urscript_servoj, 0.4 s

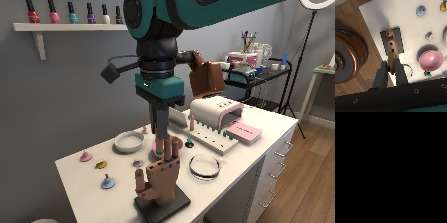R joints 0 4 98 0 78 99, 696 6 238, 0 1 -100, 99 -15 0, 15. Camera 440 208 435, 68 -60 -42, -67 -74 -1
servoj([-0.0075, 0.0686, 1.7033, 0.0055, 1.3686, 1.7258])
rq_move(219)

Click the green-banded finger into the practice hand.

servoj([-0.0047, 0.0732, 1.7073, 0.0054, 1.3602, 1.7229])
rq_move(255)
